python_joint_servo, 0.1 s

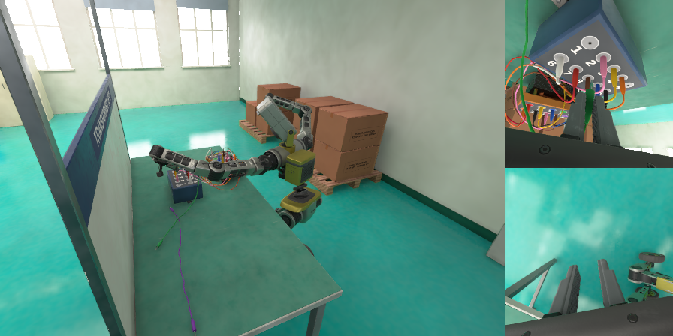R joints 139 47 -117 83 108 -109 -76, 450 -338 262, 6 -20 -98, -97 -26 0, 24. L joints 130 79 -106 42 121 -113 -94, 373 580 209, 32 -57 -76, 93 36 12, 10. Torso joints 269. Base. Camera -777 1205 858, 60 -66 -46, -73 -68 2
right.servo_j([2.434, 0.823, -2.033, 1.448, 1.889, -1.896, -1.333])
right.gripper.move(0.024)
left.servo_j([2.271, 1.374, -1.845, 0.739, 2.114, -1.971, -1.643])
left.gripper.move(0.010)
torso.move(0.269)
base.move(0.000, 0.000, 0.000)

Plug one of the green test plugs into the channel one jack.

left.servo_j([2.142, 1.322, -1.873, 0.640, 2.159, -2.000, -1.695])
left.gripper.move(0.000)
